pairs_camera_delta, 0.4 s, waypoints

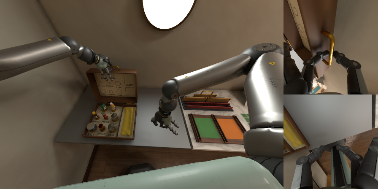R 116 194 596, 0 67 75, 94 25 -22, 29, tips 0 -24 145, 23 103 129, 0 22 147, -23 100 132. L -234 -210 711, 28 1 96, 3 -100 0, 7, tips 0 14 145, 23 -102 129, 0 -11 147, -23 -103 129. Base. Head -8 48. Camera 766, 0 -67 -75

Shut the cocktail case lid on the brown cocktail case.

R: position x=+0 y=+0 z=+0 grip=-1 thumb thumb_x=+0 thumb_y=+0 thumb_z=+0 index index_x=+0 index_y=-1 index_z=+0 middle middle_x=+0 middle_y=+1 middle_z=-1 ring ring_x=+0 ring_y=+3 ring_z=-3 | L: position x=+0 y=+0 z=+0 grip=-7 thumb thumb_x=+0 thumb_y=-27 thumb_z=-15 index index_x=+0 index_y=+6 index_z=+5 middle middle_x=+0 middle_y=+38 middle_z=-26 ring ring_x=+0 ring_y=+6 ring_z=+5 | base forward=+0 left=+0 turn_left=+0.0
